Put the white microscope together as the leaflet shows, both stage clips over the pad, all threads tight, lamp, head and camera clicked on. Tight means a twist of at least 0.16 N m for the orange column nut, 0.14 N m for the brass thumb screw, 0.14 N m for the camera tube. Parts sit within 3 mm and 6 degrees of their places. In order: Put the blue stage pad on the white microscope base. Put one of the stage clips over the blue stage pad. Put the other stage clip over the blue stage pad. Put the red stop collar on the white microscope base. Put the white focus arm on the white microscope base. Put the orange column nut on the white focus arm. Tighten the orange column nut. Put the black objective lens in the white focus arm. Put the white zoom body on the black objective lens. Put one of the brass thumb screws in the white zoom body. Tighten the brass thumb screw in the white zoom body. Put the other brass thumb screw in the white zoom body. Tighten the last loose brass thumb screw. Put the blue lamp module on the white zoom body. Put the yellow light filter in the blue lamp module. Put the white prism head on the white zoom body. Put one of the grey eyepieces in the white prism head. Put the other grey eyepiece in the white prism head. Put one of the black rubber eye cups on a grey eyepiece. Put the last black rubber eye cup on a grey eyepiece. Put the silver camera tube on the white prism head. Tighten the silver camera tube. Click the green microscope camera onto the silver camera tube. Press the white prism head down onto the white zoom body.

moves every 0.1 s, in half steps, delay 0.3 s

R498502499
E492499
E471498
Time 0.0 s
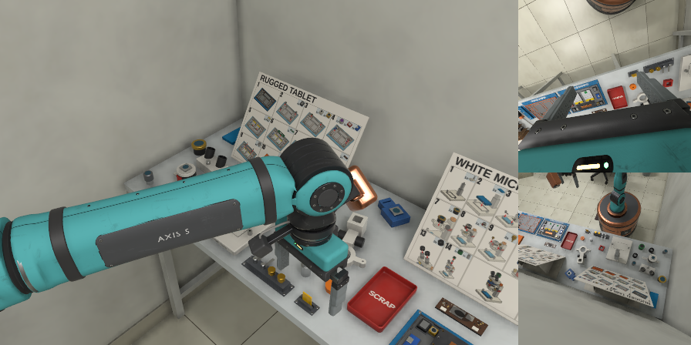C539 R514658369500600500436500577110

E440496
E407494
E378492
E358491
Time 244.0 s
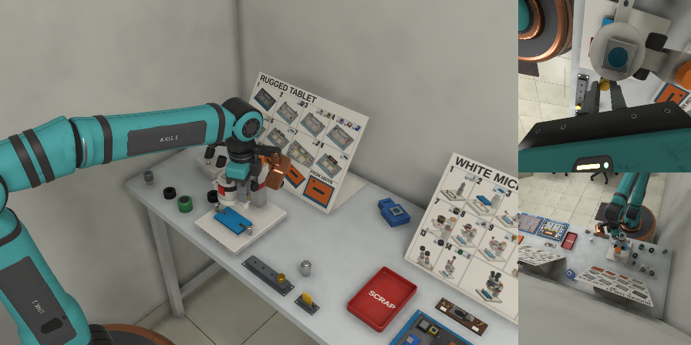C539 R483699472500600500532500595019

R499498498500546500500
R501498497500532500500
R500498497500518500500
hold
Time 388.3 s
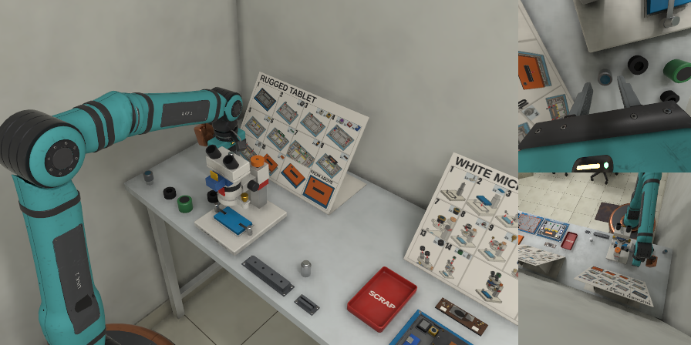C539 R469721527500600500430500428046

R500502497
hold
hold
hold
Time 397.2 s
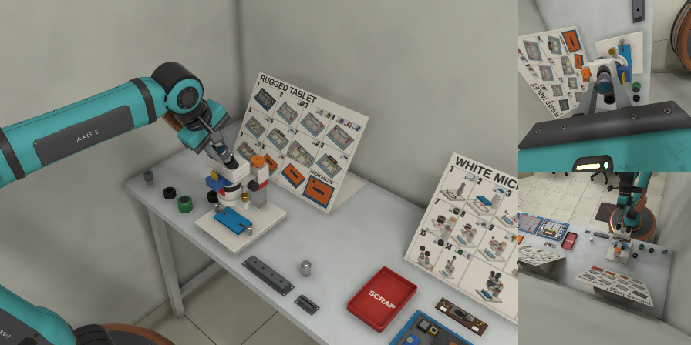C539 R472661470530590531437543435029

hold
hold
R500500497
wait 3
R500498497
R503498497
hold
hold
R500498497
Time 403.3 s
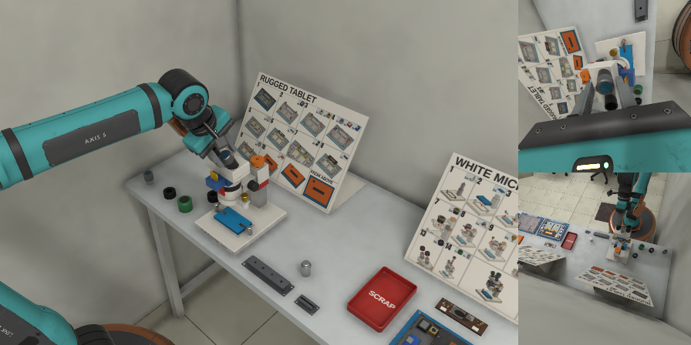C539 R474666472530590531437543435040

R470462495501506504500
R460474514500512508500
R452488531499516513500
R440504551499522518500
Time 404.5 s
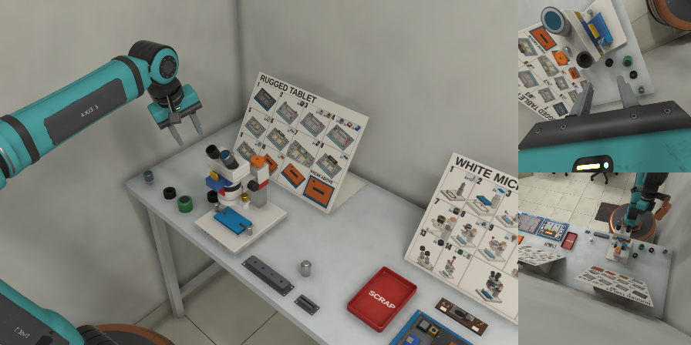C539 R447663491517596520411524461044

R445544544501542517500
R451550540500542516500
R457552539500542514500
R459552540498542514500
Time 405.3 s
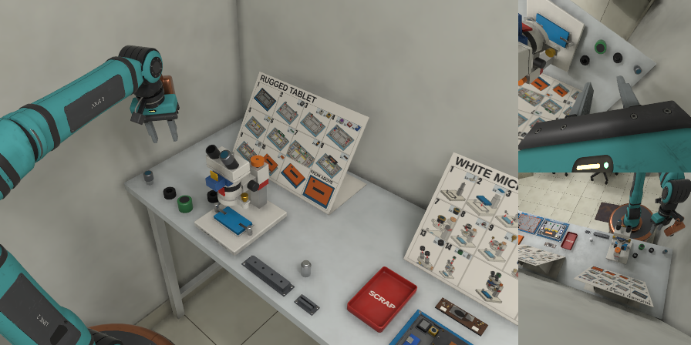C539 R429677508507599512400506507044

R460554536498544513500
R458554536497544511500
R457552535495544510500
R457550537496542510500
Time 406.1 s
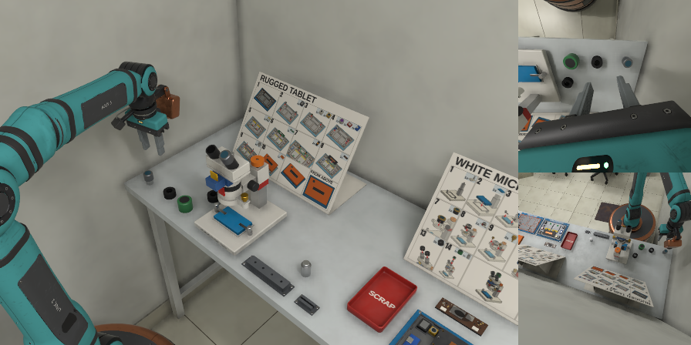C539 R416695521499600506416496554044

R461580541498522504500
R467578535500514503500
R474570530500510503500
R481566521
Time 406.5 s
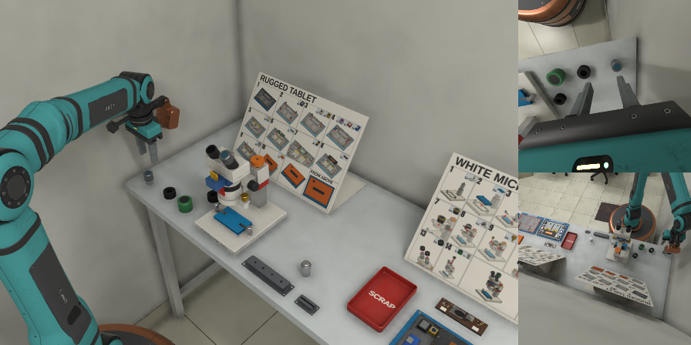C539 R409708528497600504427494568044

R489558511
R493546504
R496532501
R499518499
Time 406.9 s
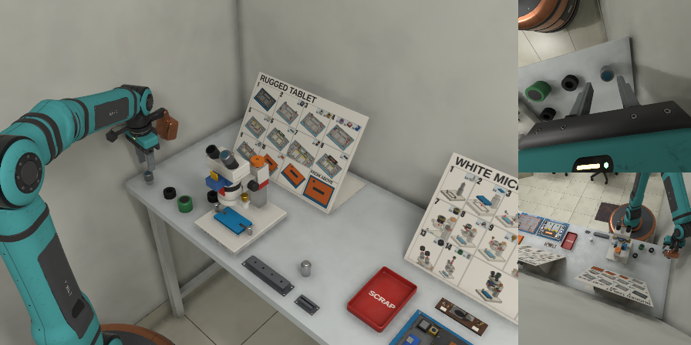C539 R405719532496600504430494572044

R499510499
hold
R500502497
hold
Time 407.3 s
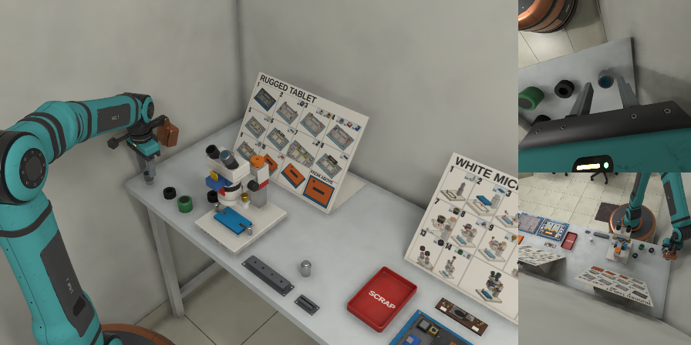C539 R405723533496600504430494572044

hold
hold
hold
hold
hold
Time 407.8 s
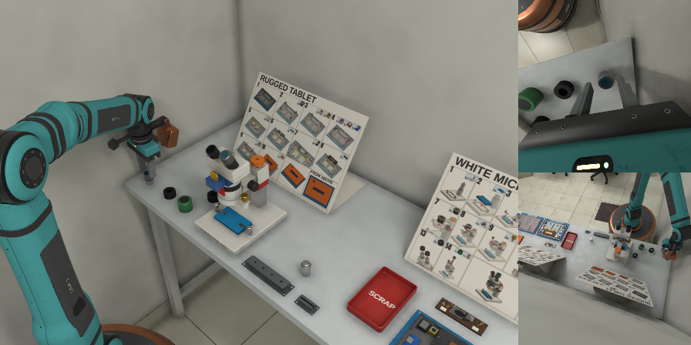C539 R405724533496600504430494572044

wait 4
R499510499500502500496
R499520501
R499524501
R499520501
R499514499
hold
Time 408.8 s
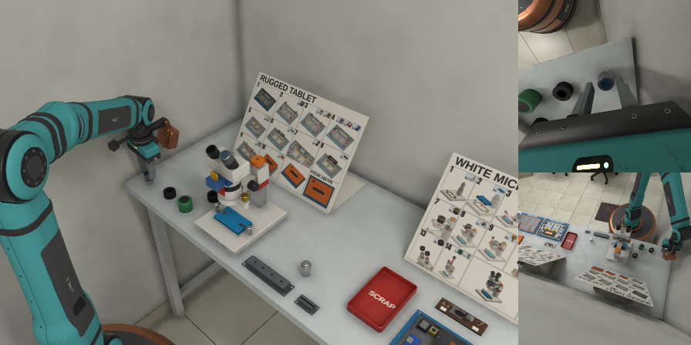C539 R405726533496600504431494572040

hold
hold
R500500497
hold
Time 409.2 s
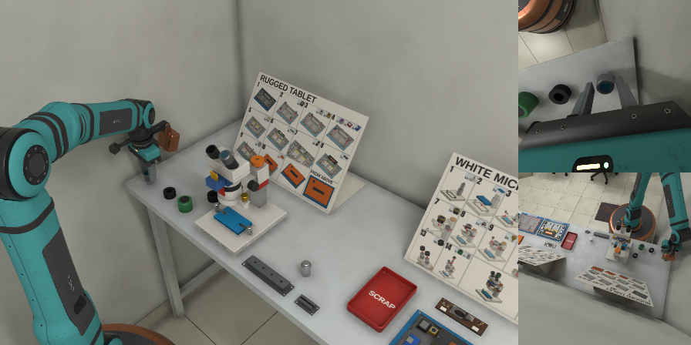C539 R405728533496600504431494572040

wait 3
R499500499499500499494
hold
R499498499500500500494
R500498497
R500498497501500499494
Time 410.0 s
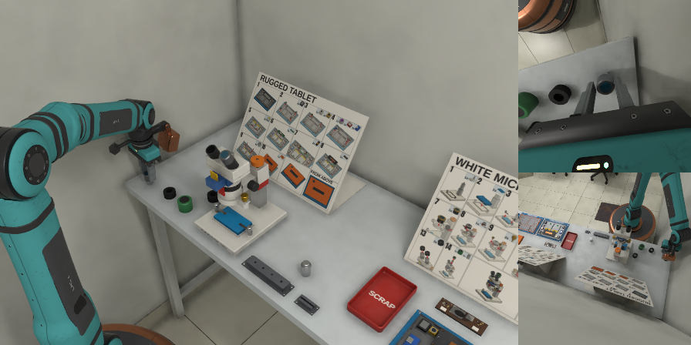C539 R404729533496600504431495572034

hold
hold
hold
hold
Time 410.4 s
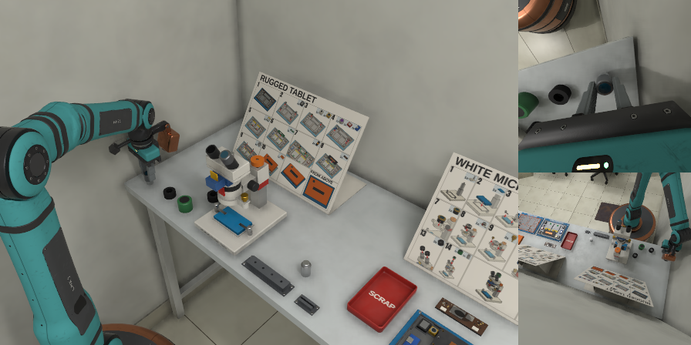C539 R404729533496600504431495572029

hold
R500496497
R500494497
R500490497
R501486496
R504474493
R505460489
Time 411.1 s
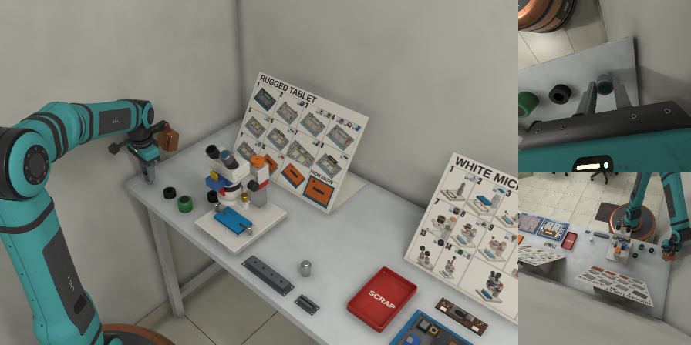C539 R404728533497600504431495572029

R511440483500498500500
R516422477500496500500
R528404468501490499500
R536394460503482497500
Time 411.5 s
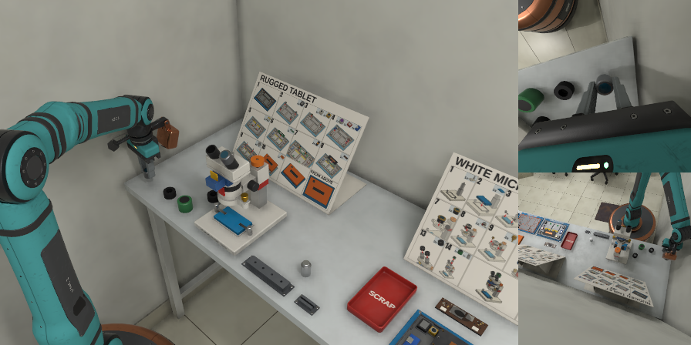C539 R405724532497600504431495572029

R542398455504472493500
R542406452506464492500
R544416453506460489500
R544420453506458488500
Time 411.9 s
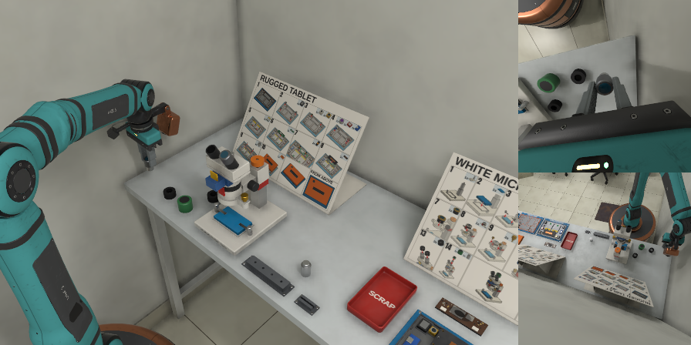C539 R410708528497600505426494567029

R546424454505458487500
R547424453506458487500
R546422454504458487500
R546422456503460488500
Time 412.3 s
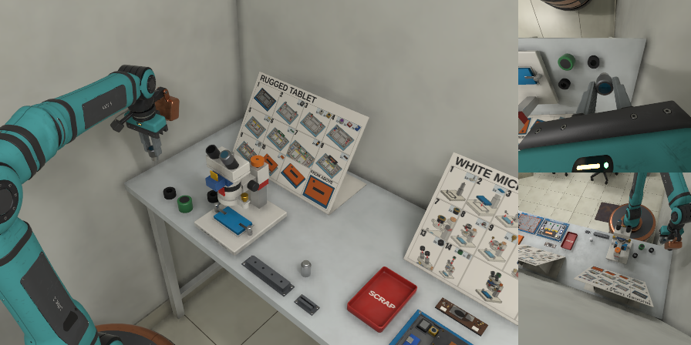C539 R418693519502600509411498546029

R545422456503460486500
R545424455504460486500
R544426452503458485500
R544430453501458486500
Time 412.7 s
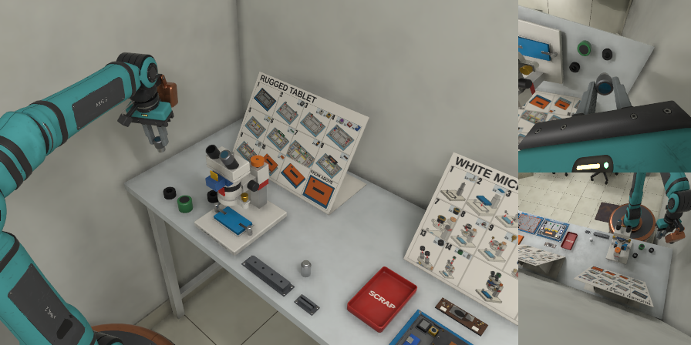C539 R426680512507599512403504523029

R545434454502458484500
R546442453501460484500
R544452454502460482500
R543462455501460480500
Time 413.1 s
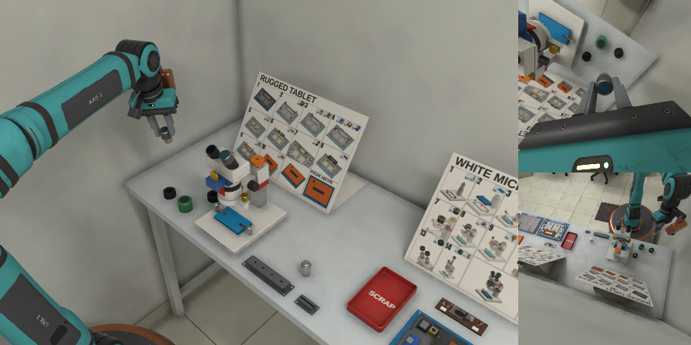C539 R432670506511598516401510502029

R542468455500460480500
R539474454502462480500
R540474454501462480500
R539476456500462479500
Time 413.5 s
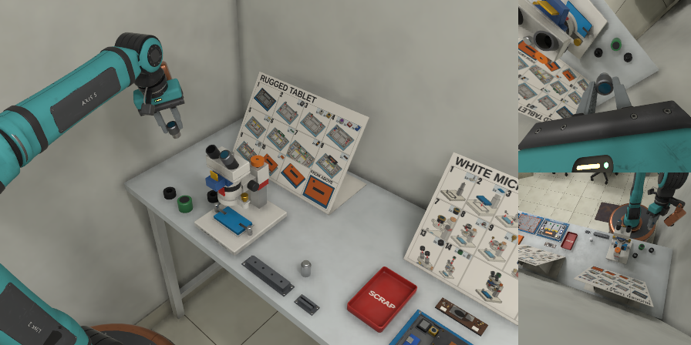C539 R440661498517596521405522477029

R540476455499462478500
R540476454498462479500
R538478457498466478500
R534480462497468482500
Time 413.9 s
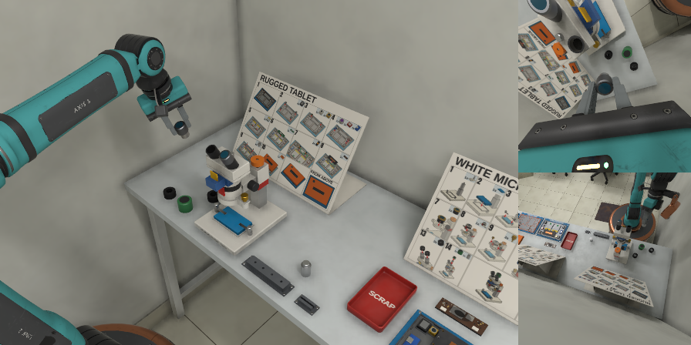C539 R447657491523594525416532456029

R527484468497474483500
R526488472498478486500
R529502475499484489500
R534516474
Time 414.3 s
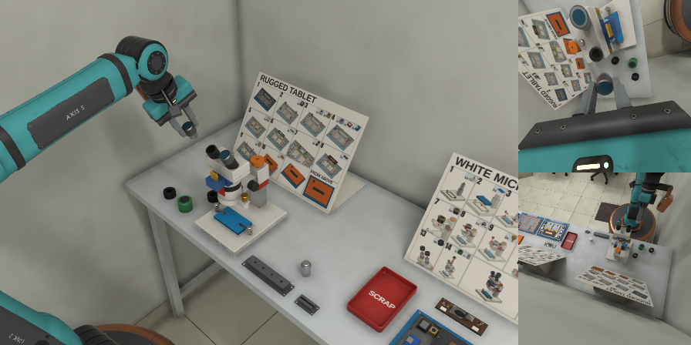C539 R453654485528592529430540441029

R534528480500494497500
R530534487
R523530494
R513524499
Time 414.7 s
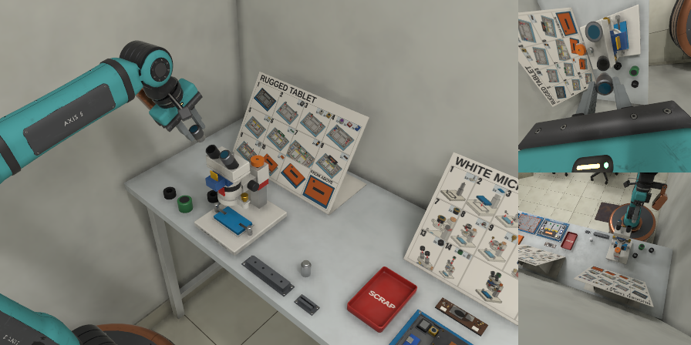C539 R457655482530590531436543436029

R507514499
R503508500
hold
hold
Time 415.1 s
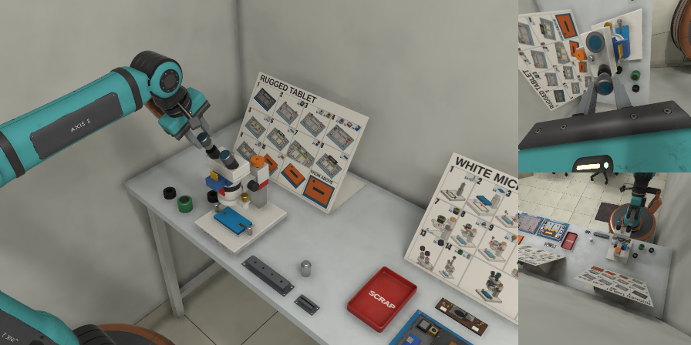C539 R461660481530590531437543435029

hold
R500500497
hold
hold
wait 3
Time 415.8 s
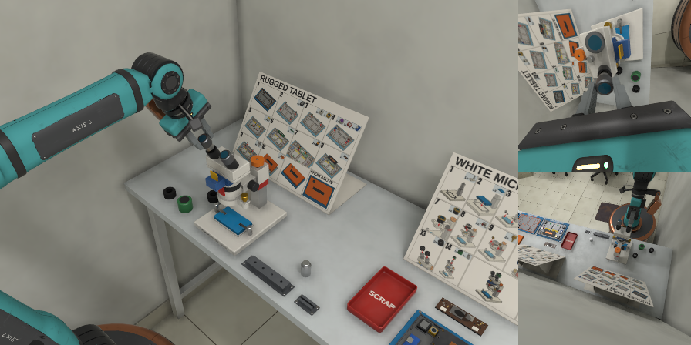C539 R461661482530590531437543435029

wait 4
R501500496
R501502496
hold
R501502496
R501504496
hold
hold
R500500497
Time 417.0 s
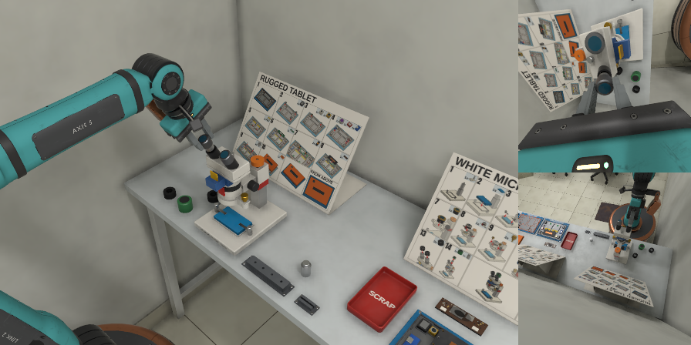C539 R461661482530590531437543435029

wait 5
R500500497
hold
R501502496
R501502496
R501502496
hold
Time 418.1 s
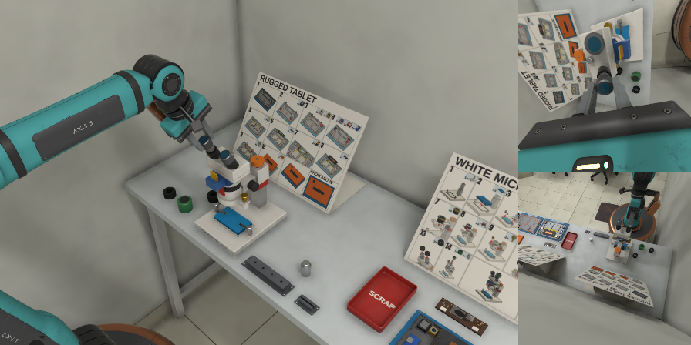C539 R461662482530590531437543435029

R500502497
R501502499
R501504499
hold
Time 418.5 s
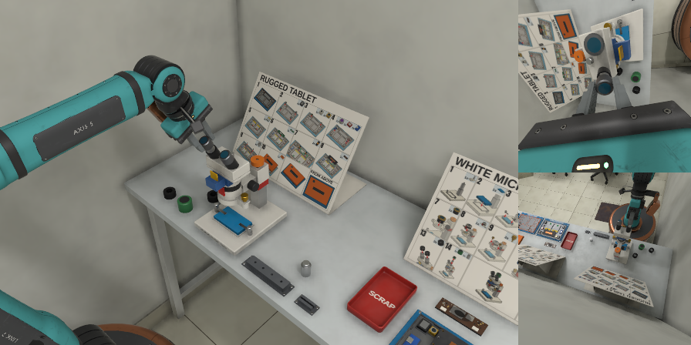C539 R462662482530590531437543435029

hold
hold
hold
hold
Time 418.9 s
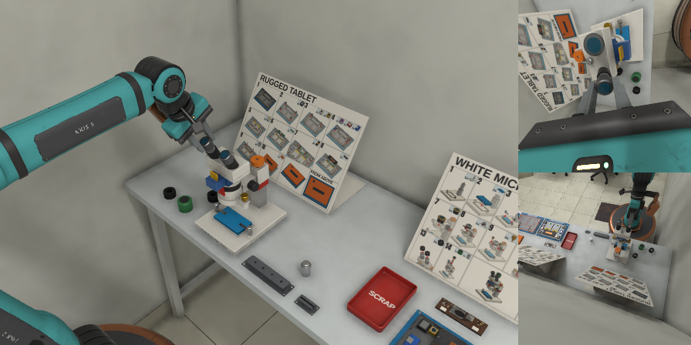C539 R462663482530590531437543435029

hold
R500500497
R500502497
R501504499
R501506499
R503506500
R503508500
R503508500
R503508500
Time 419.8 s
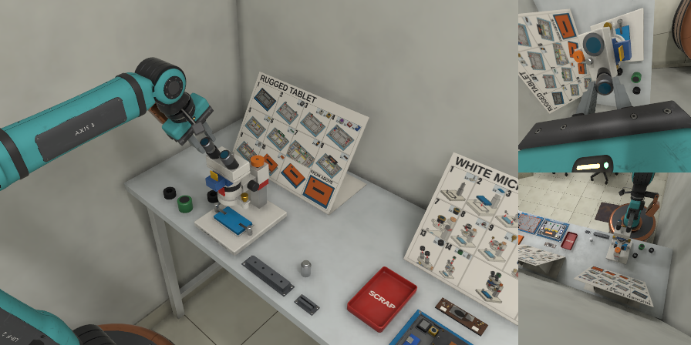C539 R462664482530590531437543435029

R503506500
R501506499
R501504499
R501504499
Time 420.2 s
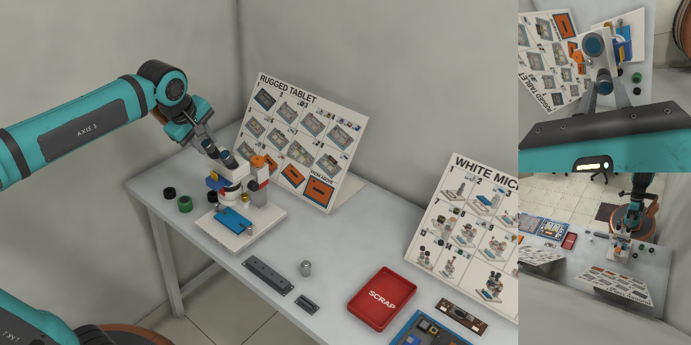C539 R462665483530590531437543435029

R501504499
hold
hold
hold
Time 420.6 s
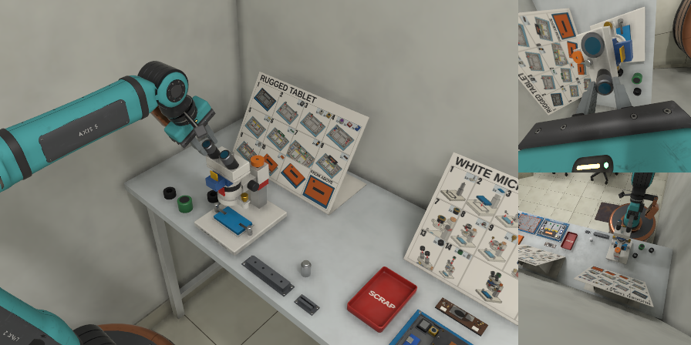C539 R463666483530590531437543435029

hold
hold
hold
R500500497500500500514
R500500497500500500511
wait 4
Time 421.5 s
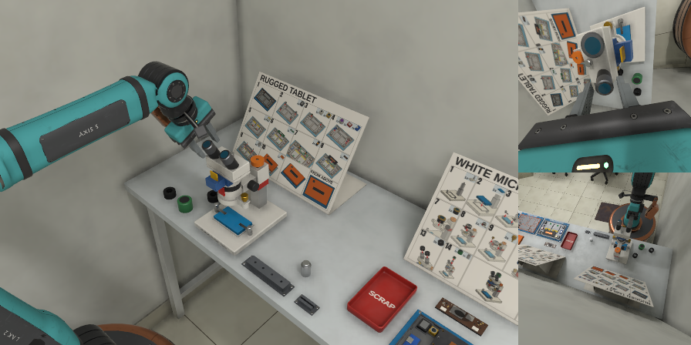C539 R463666483530590531437543435040

hold
R500496494
R499490493
R494478489
R490468487501502499512
R486460489501504501500
R483460491501508504500
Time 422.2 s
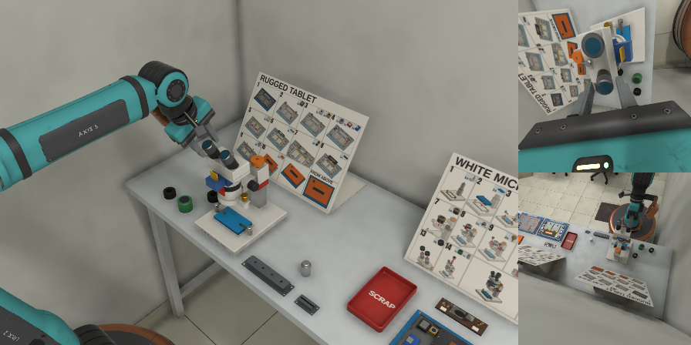C539 R462665483530590531437543435040

R484474504500514508500
R486488517502520510500
R486500530501526514500
R484506537503532518500
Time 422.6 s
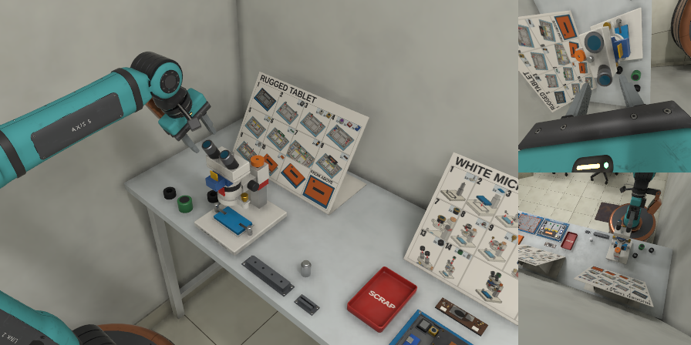C539 R460660482530591530435542437052

R482508542502536520500
R483508545503538520500
R483510546502540520500
R483510545501540519500
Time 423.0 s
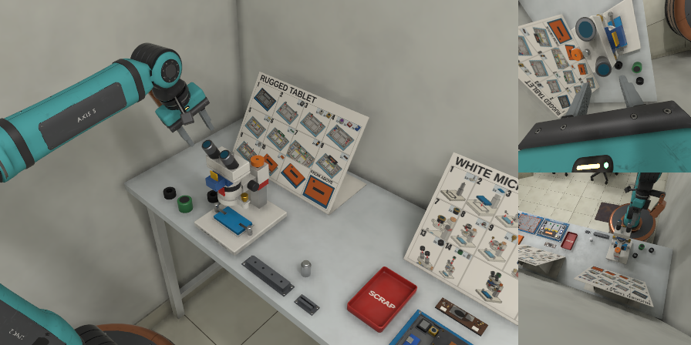C539 R458659487526593527422537449052

R483510547500540520500
R482508547499540519500
R483508547498542518500
R482508547498542516500
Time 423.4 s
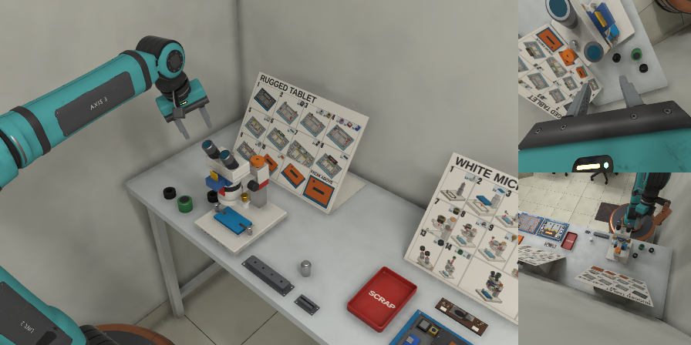C539 R455661495521595522409528469052

R482508545497542516500
R483510544498542516500
R486518541497542516500
R490534538496540516500
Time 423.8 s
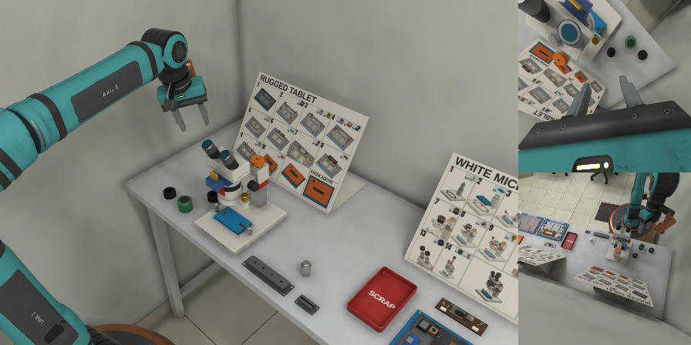C539 R452663504516598515402517494052

R500560532495540514500
R507586523494538515500
R515612516492536514500
R519624510491534513500
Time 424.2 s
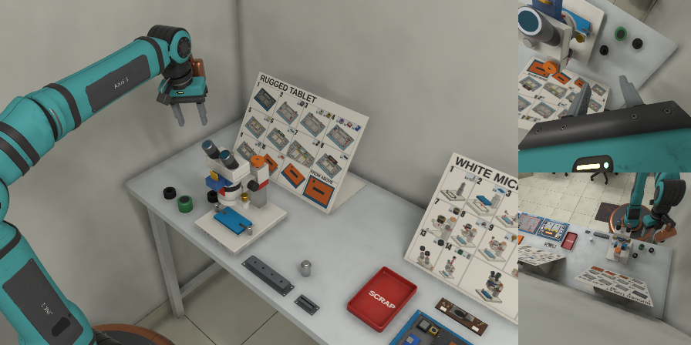C539 R450666510511599511402509515052

R524626510491530511500
R525622506493528509500
R522620502494522507500
R518618496495516504500
